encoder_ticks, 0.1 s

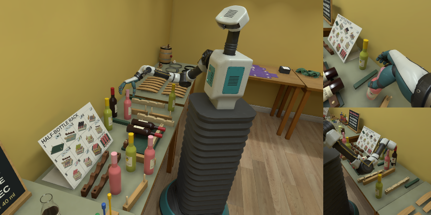R joints 13 43 98 67 -57 3, 532 -350 227, 16 44 -88, 97 8 22, 77, tips 15 1 125, 21 93 125, 4 93 126, -12 93 122, -27 91 109. Torso joints 441. Base. Camera 532 1060 902, -16 -86 -48, -99 14 7
2191,2533,3158,2811,1394,2083,77,15,1,125,21,93,125,4,93,126,-12,93,122,-27,91,109,441,0,0,2048

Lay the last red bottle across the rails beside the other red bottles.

2164,2579,3116,2879,1467,2128,77,15,1,125,21,93,125,4,93,126,-12,93,122,-28,94,107,441,0,0,2048
